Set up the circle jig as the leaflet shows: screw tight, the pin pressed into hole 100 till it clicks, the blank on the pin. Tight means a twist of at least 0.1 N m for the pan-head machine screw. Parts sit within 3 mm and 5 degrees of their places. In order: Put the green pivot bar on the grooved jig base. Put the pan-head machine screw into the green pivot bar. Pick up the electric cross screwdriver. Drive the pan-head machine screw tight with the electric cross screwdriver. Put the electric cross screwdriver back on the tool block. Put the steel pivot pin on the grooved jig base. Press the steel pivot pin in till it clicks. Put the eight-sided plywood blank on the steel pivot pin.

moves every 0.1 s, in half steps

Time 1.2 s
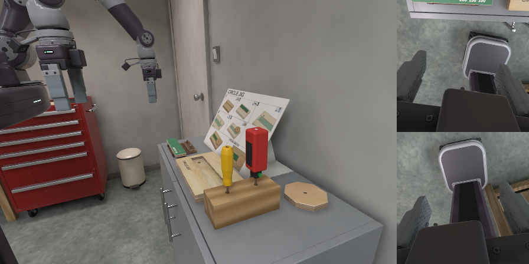C518 R421517370500600500518500402094e391405339 L450530458499600500516500401094e407423437

R499498498 L499498498
B503498501
B511493504
B521487508
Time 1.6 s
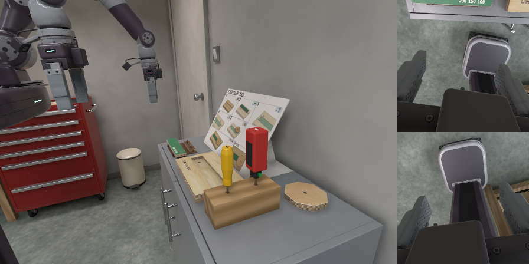C518 R423517369500600499519499402094e394405338 L451529458500600500517500402094e408423437

R506502494 B532481512
B541476515
B548472517
B552469519
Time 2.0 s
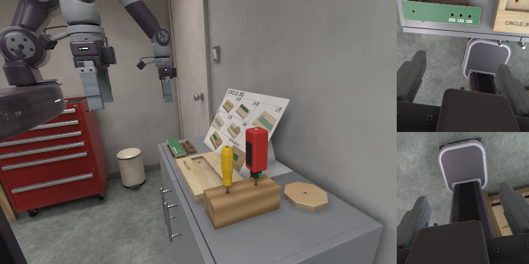C518 R444517365500600500523500403094e413405333 L468529455499600500522500402094e423423432

B555467520
L497498499 B556467520
B554468519
B549470518
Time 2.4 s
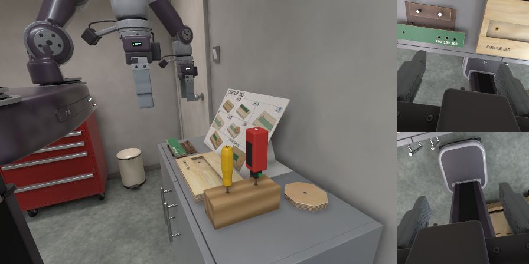C518 R470517361499600500529500404094e440405328 L488530452499600500527500404094e445423427

B543474516
B536479513
B526485509
B515491506
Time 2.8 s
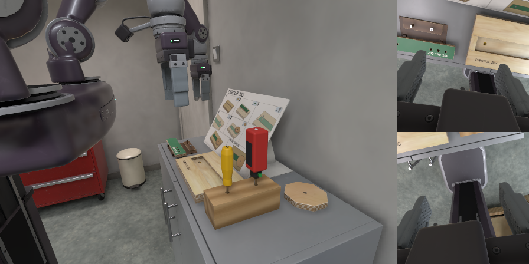C518 R484517359499600500532500405094e458405325 L500530451499600500531500405094e459422424

hold
hold
hold
hold
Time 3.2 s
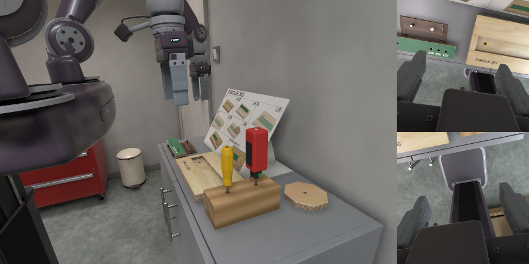C518 R484517360500600499532500405094e460405324 L499529451499600500531500405094e460422424

hold
hold
hold
hold
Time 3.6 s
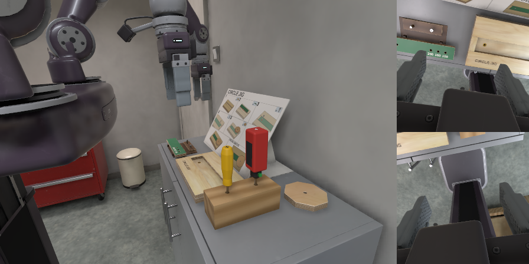C518 R485517360500600499532500405094e460405325 L500530451499600500531500405094e460423424

L482512508500516500478
L468532520500534500500
L454550532500552500500
L443560541502566499500
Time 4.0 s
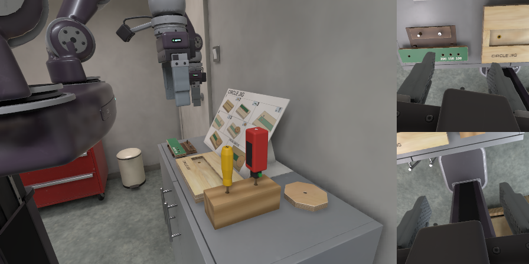C518 R485517359500600500532500405094e460405325 L493538457499600499502499400072e460425429

L436566545502572499500
L433568544502574499500
L433568544502576499500
L434568546503576501500
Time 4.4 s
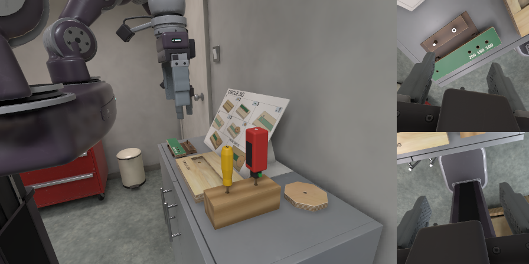C518 R485517360500600500532500405094e460405325 L479553467500600499449499414072e457434440

L434568546503574501500
L434568546504574500500
L438568541504572498500
L445566537502568499500
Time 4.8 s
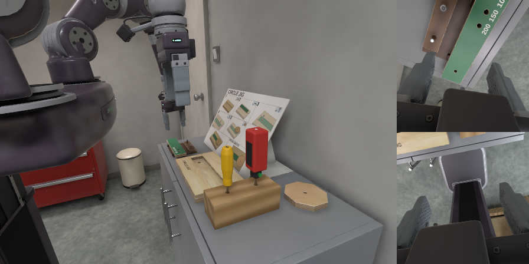C518 R485517360500600500532500405094e460405325 L467568476501600499412500452072e452445451

L461558524503548501500
L479546512503526501500
L492524502503512501500
hold
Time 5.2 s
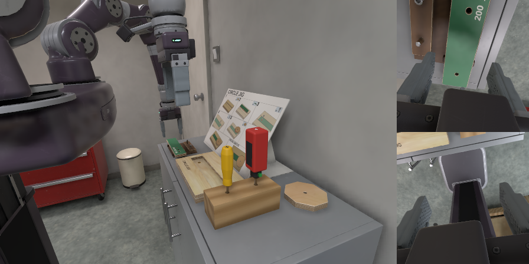C518 R485517360500600499532500405094e460405325 L463576479500600500405500470072e450454456

hold
hold
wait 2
L499496498
hold
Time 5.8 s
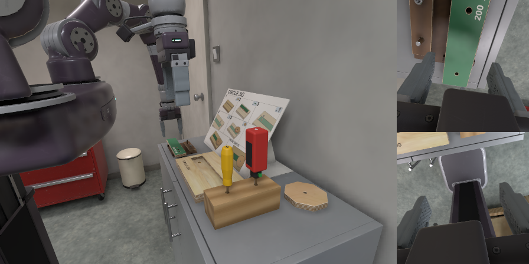C518 R485517360500600499532500405094e460405325 L463576479500600500405500470072e450454456

hold
hold
L501516497
L504536495
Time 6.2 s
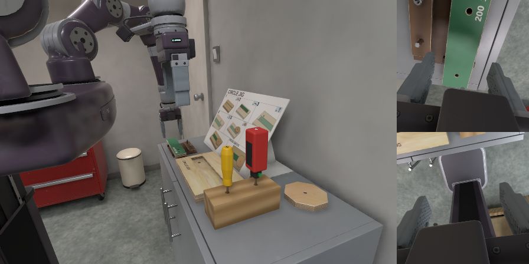C518 R485517360500600499532500405094e460405325 L463578479500600500405500470072e450455457

L503544494
L503540496502498499500
L501532497
L498522496
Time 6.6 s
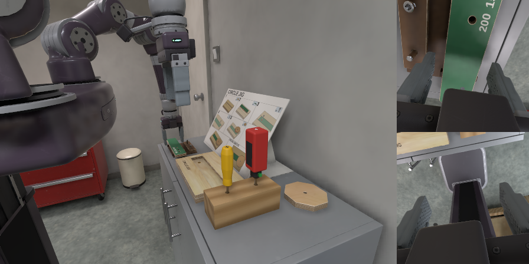C518 R485517360500600499532500405094e460405325 L463587478500600500405500469072e452463458

L499510498
L499502498
hold
hold
R499500498500500500481 L499498498500500500460
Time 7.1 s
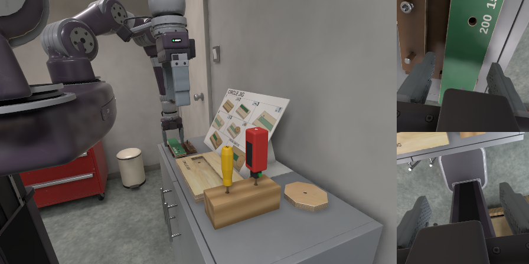C518 R485517360500600499532500405094e460405325 L463588478500600500405500469071e452465458

L499498498500500500460
L499498498500500500460
L498498496500500500490
R510500497 L498498496500500500490
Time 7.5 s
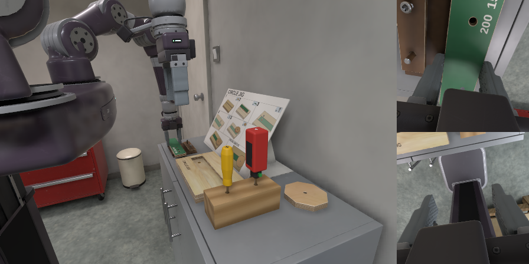C518 R485517360500600499532499405075e460405325 L463588478500600500405500469049e452465458

R526506497 L499498498500500500490
R548514501 L501486497
R568522503 L503468496
R582526503502502499500 L509454484
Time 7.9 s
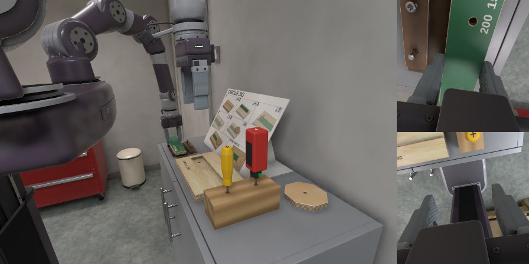C518 R495520361499600499532500405075e467408328 L464585478500600500405500469049e452462458

R590528501501502497500 L523448460
R594530501 L538460436
R595530502 L546480418
R593528503501502497500 L551496410
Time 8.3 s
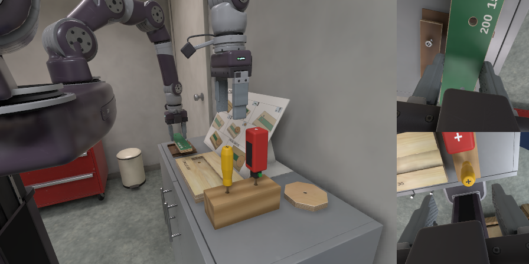C518 R517528362499600500531500405075e481415333 L472578464500600501405500469049e458454450

R584524504 L553500407
R570520503 L554500408
R551516501 L553500407
R530508500 L552500407
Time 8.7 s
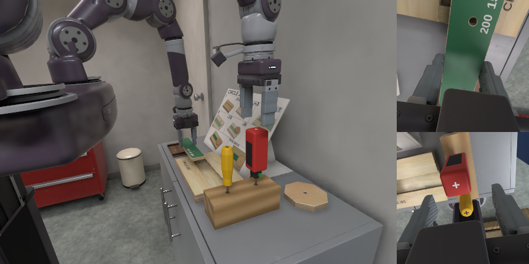C518 R530532363499600500531500405075e491423335 L484578445500600501405500469049e470453437

R512500498 L548500414499500498500
R502498499 L538500429
L528500448
L518500467
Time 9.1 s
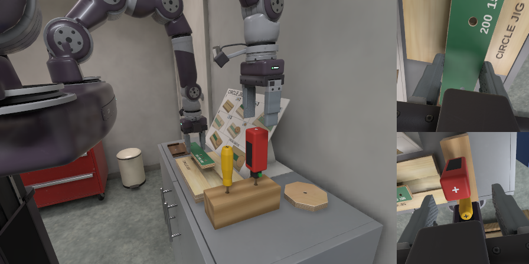C518 R531532363500600500531500405075e492424335 L492578432500600501405500469049e477453425

L507500484
hold
hold
hold
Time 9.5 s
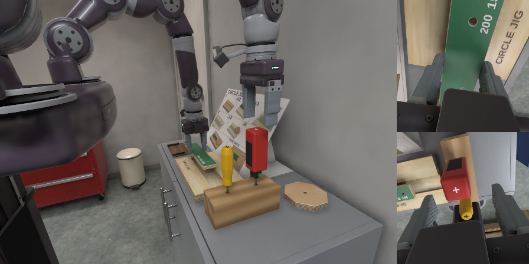C518 R531532363500600500531500405075e492424335 L492578431500600500405500469049e478453424

hold
R498498496
R497496495
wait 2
R497500499
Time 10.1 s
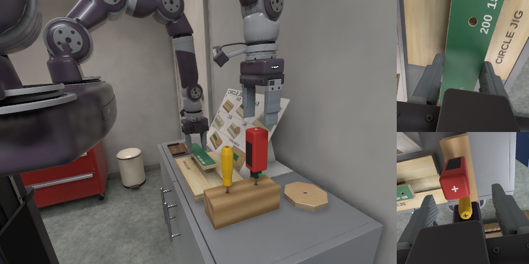C518 R531532362500600500531500405075e492423335 L492578431500600501405500469049e478453424

hold
L502498487501500497500
L509500467502500495500
L516502450502500492500
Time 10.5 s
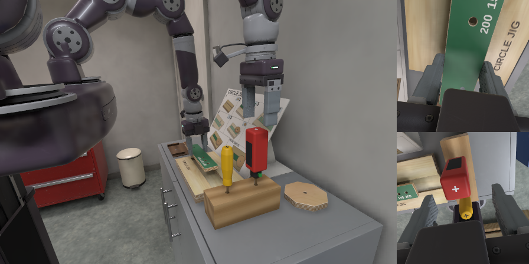C518 R531532363500600500531500405075e492424335 L494579427503600501405503469049e478453421

Re503504501 L521504438503500489500e525504454
L520508437503500489500e526510452
L517512447e520514457
L510514465e512518473
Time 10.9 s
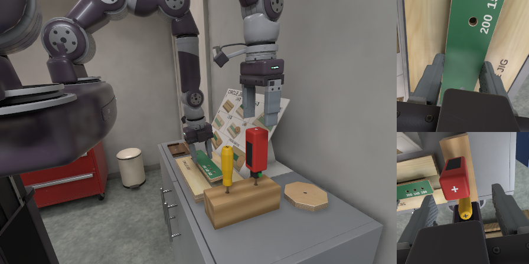C518 R531532362500600500531500405075e491424335 L498581415508600503405509469049e483455412

Re500500500 L505516484e505518488
L497512495
L492506498
L493502499498500501500
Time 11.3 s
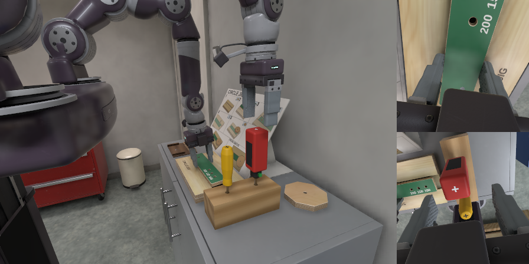C518 R531532363500600500531500405075e491424335 L498584414509600503405509469049e484458410

L493504499497500506500
L494506501497500511500
L495508503495500512500
L496504505497500511500
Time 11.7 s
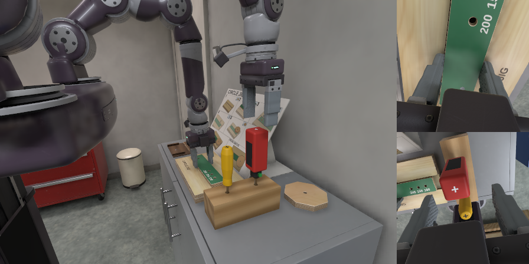C518 R531532363500600500531500405075e491424335 L497585415501600500405501469049e484459411

L496500502
hold
hold
L497498499500500500511
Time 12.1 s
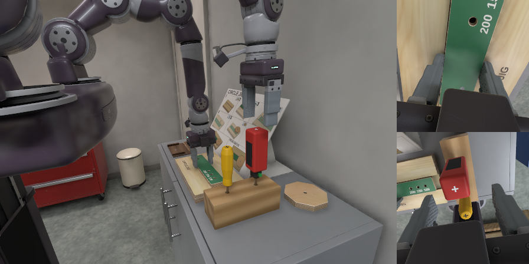C518 R531532363500600500531500405075e491424335 L497585415500600500405500469049e484460412

hold
hold
hold
L500496500
L499480503
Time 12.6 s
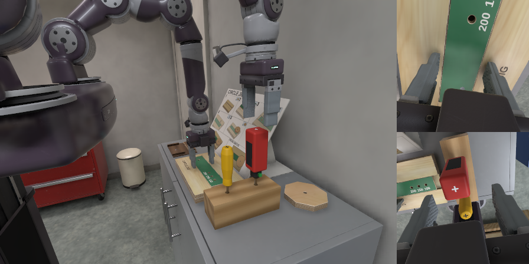C518 R531532363500600500531500405075e491424335 L497585415500600500405500469060e484460412

L497466511
L487472539
L480486568
L477496590
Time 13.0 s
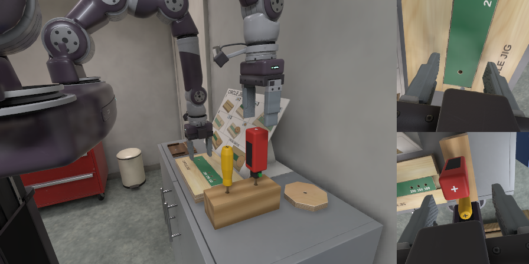C518 R531532362500600500531500405075e491424335 L496580421500600500405500469060e481455418

L476500598
L473502600
L474502599503502501500
L474500597
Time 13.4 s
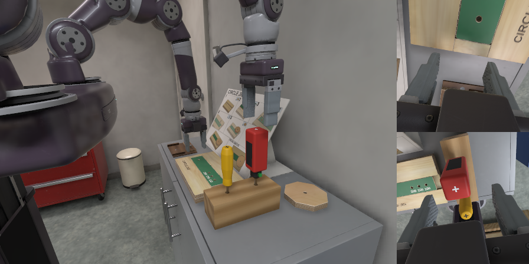C518 R531532363500600500531500405075e491424335 L490581444500600499405500470060e474457434

L475500596
L475500591
L479500582
L484500562
